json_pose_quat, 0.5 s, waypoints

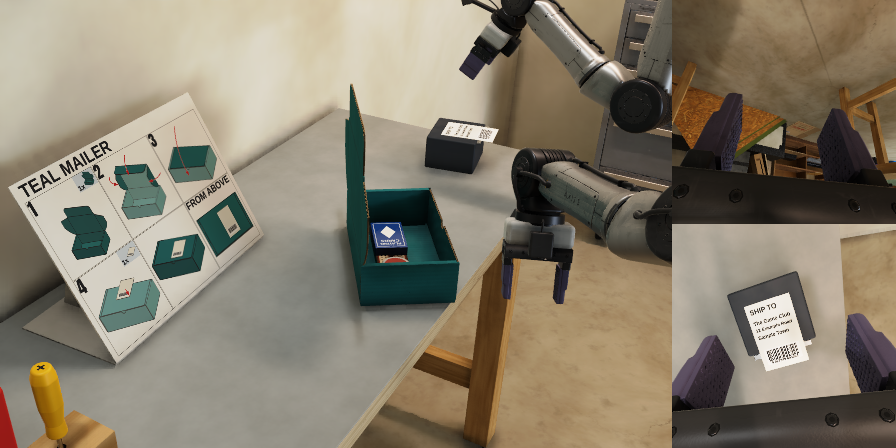R 407 -385 227, 46 -14 -87, -27 -96 2, 94. L 270 296 115, -3 39 -92, -100 -7 0, 64. Base. Camera 349 1280 778, 19 -84 -50, -98 -22 1
{"right": {"position": [0.407, -0.385, 0.227], "rotation": [0.042, 0.959, -0.130, 0.248], "gripper": 0.094}, "left": {"position": [0.270, 0.296, 0.115], "rotation": [0.134, -0.718, 0.668, 0.144], "gripper": 0.064}, "base": [0.000, 0.000, 0.000]}

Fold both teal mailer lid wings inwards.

{"right": {"position": [0.482, -0.327, 0.237], "rotation": [0.021, 0.948, 0.164, 0.272]}, "left": {"position": [0.269, 0.295, 0.115]}}
